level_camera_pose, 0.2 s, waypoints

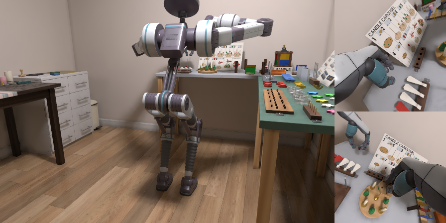R 368 14 2206, -3 100 9, 42 -7 90, 5, tips 21 45 153, 35 69 155, 9 72 154. L 219 68 2468, 0 100 -1, -87 -1 -50, 24, tips 21 -36 153, 34 -80 154, 9 -80 154. Base. Camera 1032, -1 26 97, 100 2 0
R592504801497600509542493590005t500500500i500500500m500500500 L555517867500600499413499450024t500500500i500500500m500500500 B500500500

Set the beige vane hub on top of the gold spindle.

R592504802497600509542493590011t500496500i500504500m500504500 L555517867500600499413500451025t500501500i500499500m500499500
